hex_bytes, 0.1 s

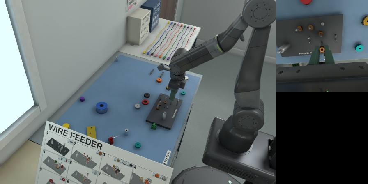R 226 762 887, -1 100 0, 39 1 92, 13. Base. Camera 1688, 4 64 77, 100 -7 0

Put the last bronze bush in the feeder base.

7FF7FD820800800800F1F800800800
